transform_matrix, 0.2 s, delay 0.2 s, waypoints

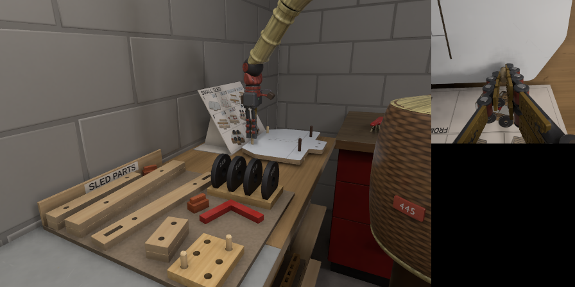R 171 -716 74, 0 0 -100, 75 66 0, 9. Base. Camera 707 321 390, -32 -90 -29, -94 34 -3
matrix: -0.658 0.753 0.000 0.171 0.753 0.658 0.001 -0.716 0.001 0.001 -1.000 0.074; gripper: 0.009
base: 0.000 0.000 0.000

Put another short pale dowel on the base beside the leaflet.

matrix: -0.651 0.759 -0.004 0.171 0.759 0.651 0.003 -0.716 0.005 -0.001 -1.000 0.068; gripper: 0.000
